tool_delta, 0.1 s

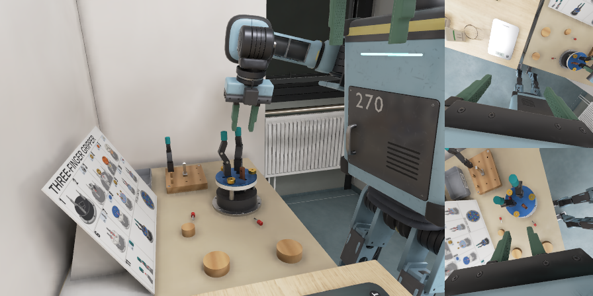R 45 197 729, -14 97 21, 99 11 12, 34. L 205 -7 450, 0 100 0, -29 0 96, 110. Base. Camera 473, -1 33 94, 100 4 0

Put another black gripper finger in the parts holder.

R531488466496494514500 L500500500
